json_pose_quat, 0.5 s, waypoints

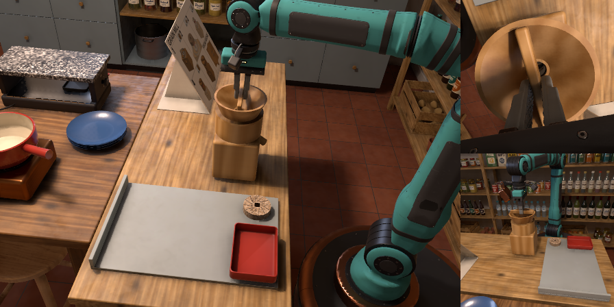R 569 -24 260, 0 0 -100, 97 26 0, 12. Camera 289 908 860, 23 -73 -64, -94 -35 5
{"arm": {"position": [0.569, -0.024, 0.260], "rotation": [0.001, -0.607, -0.794, 0.000], "gripper": 0.012}}

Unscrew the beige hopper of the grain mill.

{"arm": {"rotation": [0.002, -0.523, -0.852, 0.001], "gripper": 0.000}}
